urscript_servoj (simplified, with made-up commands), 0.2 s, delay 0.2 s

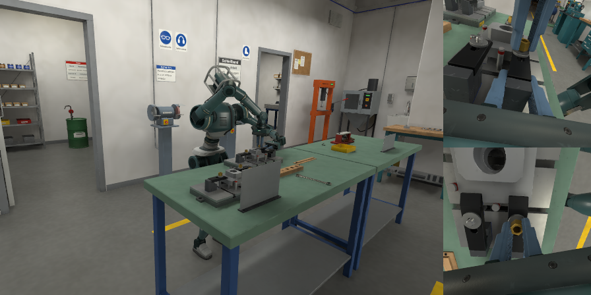R joints 135 -7 -134 96 -36 52 144, 398 32 114, 0 -1 -100, -99 -16 0, 16. L joints 41 53 -58 101 -40 56 -87, 404 84 75, -12 -97 -21, -99 12 0, 30. Torso joints 397. Base. Camera 1372 -1460 502, -65 73 -23, 74 67 3
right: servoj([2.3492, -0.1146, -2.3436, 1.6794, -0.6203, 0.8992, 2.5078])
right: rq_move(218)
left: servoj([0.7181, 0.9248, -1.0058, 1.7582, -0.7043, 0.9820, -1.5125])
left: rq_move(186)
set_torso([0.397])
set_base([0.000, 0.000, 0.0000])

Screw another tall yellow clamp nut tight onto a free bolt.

right: servoj([2.3519, -0.1161, -2.3477, 1.6796, -0.6129, 0.8991, 2.5280])
right: rq_move(195)
left: rq_move(255)
set_base([0.000, 0.000, 0.0003])
